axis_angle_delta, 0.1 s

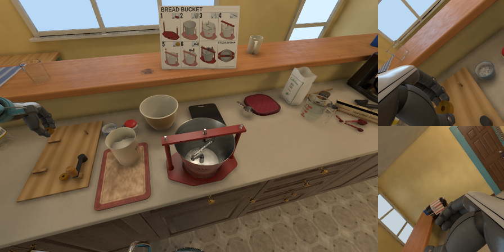R 506 -446 530, 99 0 -14, 0 -100 0, 40, tips 15 19 124, 21 74 125, 4 74 125. L 414 502 220, 0 0 -100, -88 -47 0, 20, tips 15 -30 124, 23 -64 125, 6 -66 125. Base. Head 5 46. Camera 113 7 589, 70 6 -72, 8 -100 0

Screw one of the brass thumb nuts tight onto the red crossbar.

right position: 0.0 0.0 0.0; thumb: 0.0 0.1 0.0; index: 0.0 0.0 0.0; middle: 0.0 0.0 0.0
left position: 0.3 -4.8 3.0; rotation: 0.00 0.00 1.00 1.5; gripper: 0.6; thumb: 0.2 -2.3 -0.8; index: -0.2 1.0 -0.3; middle: 0.0 1.3 -0.5
base: 0.0 0.0 0.0
